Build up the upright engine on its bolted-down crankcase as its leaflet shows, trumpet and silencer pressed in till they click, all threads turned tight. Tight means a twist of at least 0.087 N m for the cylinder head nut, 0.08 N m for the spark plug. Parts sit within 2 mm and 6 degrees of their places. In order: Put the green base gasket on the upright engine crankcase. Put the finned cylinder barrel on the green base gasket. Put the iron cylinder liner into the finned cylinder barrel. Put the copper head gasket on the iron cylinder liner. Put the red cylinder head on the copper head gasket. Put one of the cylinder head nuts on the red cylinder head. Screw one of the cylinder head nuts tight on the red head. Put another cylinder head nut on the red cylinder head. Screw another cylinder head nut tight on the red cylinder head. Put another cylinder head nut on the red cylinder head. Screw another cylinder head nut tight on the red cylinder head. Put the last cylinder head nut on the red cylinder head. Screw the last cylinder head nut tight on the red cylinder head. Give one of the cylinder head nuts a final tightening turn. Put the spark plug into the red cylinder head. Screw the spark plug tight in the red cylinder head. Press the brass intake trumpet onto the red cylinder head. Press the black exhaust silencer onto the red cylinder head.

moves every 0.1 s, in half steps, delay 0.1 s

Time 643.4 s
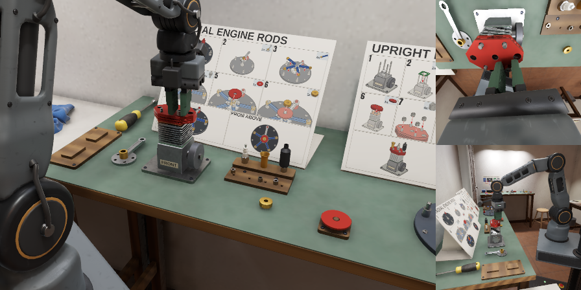C529 R482589440500600499598500480015e448508369

R500500500500408500500
R500500500500388500500
R500500500500384500500
R500500500498382499500
R500500500498382499500
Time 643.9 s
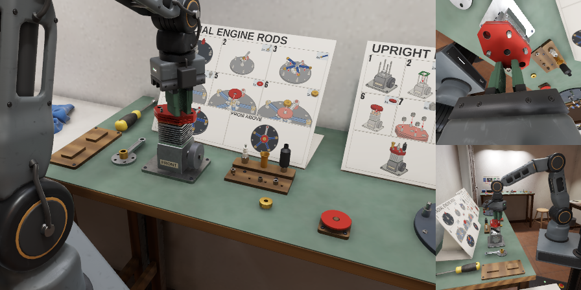C529 R482589440500600499578500563015e448508369

R500500500500382500500
R502500501500382500500
R502498501500382500500
R500500500498384499500
R501500498498384499500
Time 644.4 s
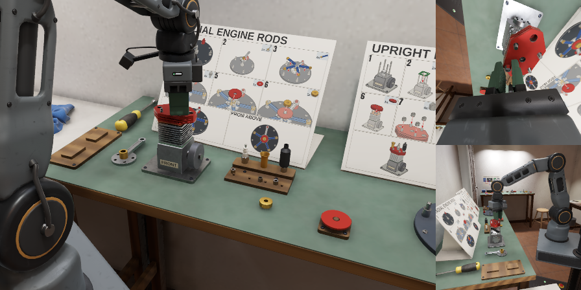C529 R482589441501600500479500598015e448508369

R500500500497382501500
R500500500499382502500
R500500500500382500500
R500500500500384500500
R500500500500384500500
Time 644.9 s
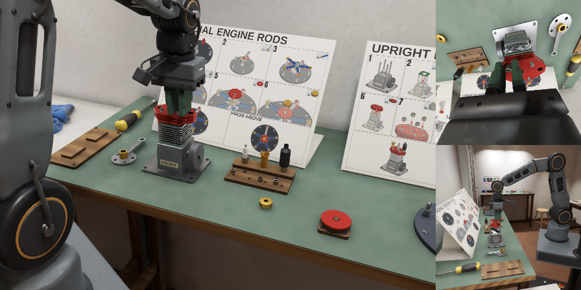C529 R482589440500600501401500516015e448508369

R500500500500384500500
R498498499498382499500
R500500500498382499500
R500500500500382500500
R500500500500382500500
